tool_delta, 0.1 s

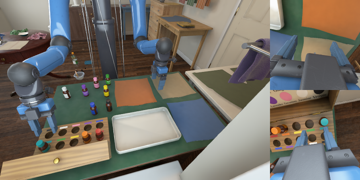R -329 447 252, 8 94 -34, -97 -1 -24, 46. L 146 458 580, 0 100 0, -25 0 97, 94. Base. Camera 569, 2 67 74, 100 -3 0

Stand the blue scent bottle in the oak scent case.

R472467489500500500500 L500500500 B500500500
